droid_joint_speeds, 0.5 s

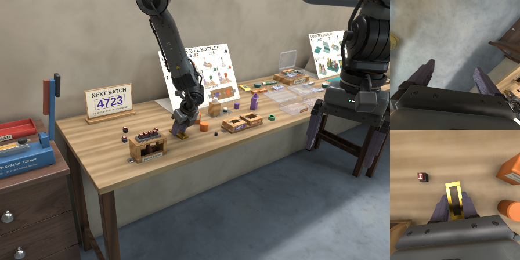R joints 1 66 -101 92 -11 -44 50, -96 -485 18, -26 -33 -91, -78 62 0, 33. L joints 93 -3 -111 80 -69 7 -29, 459 -60 328, 0 -1 -100, -38 -93 0, 94. Torso joints 642. Base. Camera 990 -262 620, -87 -12 -47, -17 98 5

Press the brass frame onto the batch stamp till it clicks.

[0.09, 0.33, -0.12, 0.40, 0.28, -0.09, -0.58, 0.99, 0.00, 0.00, 0.00, 0.00, 0.00, 0.00, 0.00, 0.00, 0.000, 0.000, 0.000, 0.000]
